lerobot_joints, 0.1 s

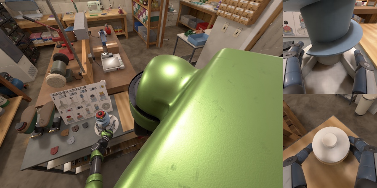R joints 72 16 62 53 -43 54, 323 -814 37, 11 -70 -71, -99 -15 0, 84, tips 0 -49 145, 12 52 147, -12 52 146. L joints -46 24 35 102 -39 -22, 503 -309 40, 68 -67 -29, -72 -69 -10, 126, tips 0 75 146, 12 -74 147, -12 -76 146. Torso joints 707. Base. Head -66 50. Camera 63 -73 909, 26 -59 -77, -91 -41 0
{"right_j1.pos": 71.6, "right_j2.pos": 16.5, "right_j3.pos": 62.3, "right_j4.pos": 53.1, "right_j5.pos": -42.6, "right_j6.pos": 54.0, "right_grip.pos": 66, "right_thumb_x.pos": 0.0, "right_thumb_y.pos": -48.7, "right_thumb_z.pos": 144.8, "right_index_x.pos": 11.5, "right_index_y.pos": 52.0, "right_index_z.pos": 146.6, "right_middle_x.pos": -11.5, "right_middle_y.pos": 52.2, "right_middle_z.pos": 146.4, "left_j1.pos": -45.9, "left_j2.pos": 24.1, "left_j3.pos": 34.7, "left_j4.pos": 102.0, "left_j5.pos": -39.3, "left_j6.pos": -22.3, "left_grip.pos": 100, "left_thumb_x.pos": 0.0, "left_thumb_y.pos": 74.6, "left_thumb_z.pos": 145.9, "left_index_x.pos": 11.5, "left_index_y.pos": -74.1, "left_index_z.pos": 146.5, "left_middle_x.pos": -11.5, "left_middle_y.pos": -75.8, "left_middle_z.pos": 146.2, "t1.pos": 706.8, "forward.pos": 0.0, "left.pos": 0.0, "turn_left.pos": 0.0, "pan.pos": -65.8, "tilt.pos": 49.9}

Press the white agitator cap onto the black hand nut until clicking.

{"right_j1.pos": 71.5, "right_j2.pos": 14.6, "right_j3.pos": 69.7, "right_j4.pos": 49.4, "right_j5.pos": -47.2, "right_j6.pos": 59.0, "right_grip.pos": 54, "right_thumb_x.pos": 0.0, "right_thumb_y.pos": -15.0, "right_thumb_z.pos": 139.0, "right_index_x.pos": 11.5, "right_index_y.pos": 24.0, "right_index_z.pos": 144.6, "right_middle_x.pos": -11.5, "right_middle_y.pos": 22.3, "right_middle_z.pos": 144.4, "left_j1.pos": -45.8, "left_j2.pos": 24.5, "left_j3.pos": 33.4, "left_j4.pos": 103.6, "left_j5.pos": -39.8, "left_j6.pos": -24.3, "left_grip.pos": 100, "left_thumb_x.pos": 0.0, "left_thumb_y.pos": 74.1, "left_thumb_z.pos": 145.6, "left_index_x.pos": 11.5, "left_index_y.pos": -74.1, "left_index_z.pos": 146.5, "left_middle_x.pos": -11.5, "left_middle_y.pos": -71.0, "left_middle_z.pos": 147.8, "t1.pos": 706.5, "forward.pos": 0.0, "left.pos": 0.1, "turn_left.pos": 0.0, "pan.pos": -65.8, "tilt.pos": 49.9}
